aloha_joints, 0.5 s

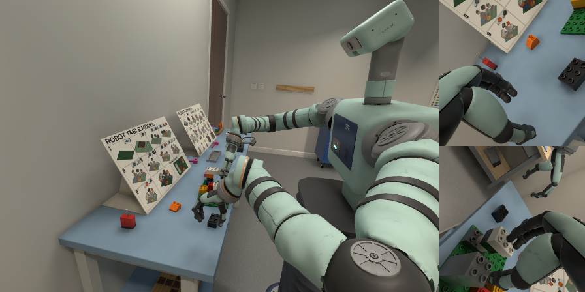R joints 60 47 -52 110 94 -71 -5, 464 -52 115, 22 -1 -98, 5 100 0, 46, tips 12 10 104, 18 68 105, 3 68 105. L joints 48 69 -52 126 65 -80 83, 458 208 92, -1 -1 -100, -98 20 1, 46, tips 13 -10 104, 17 -68 105, 3 -68 105. Torso joints 256. Base. Camera 354 668 483, 18 -92 -33, -98 -21 5
[0.844, 1.197, -0.902, 2.203, 1.138, -1.395, 1.443, 0.57, 0.013, -0.010, 0.104, 0.017, -0.068, 0.105, 0.003, -0.068, 0.105, 1.043, 0.828, -0.907, 1.914, 1.639, -1.235, -0.094, 0.57, 0.012, 0.010, 0.104, 0.018, 0.068, 0.105, 0.003, 0.068, 0.105, 0.256, 0.000, 0.000, 0.000]

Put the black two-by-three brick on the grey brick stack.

[0.947, 0.827, -1.029, 2.088, 1.061, -1.755, 1.822, 0.57, 0.013, -0.010, 0.104, 0.017, -0.068, 0.105, 0.003, -0.068, 0.105, 0.899, 1.122, -0.813, 2.075, 1.603, -1.159, 0.142, 0.58, 0.012, 0.009, 0.104, 0.018, 0.069, 0.105, 0.003, 0.068, 0.105, 0.256, 0.000, 0.000, 0.000]
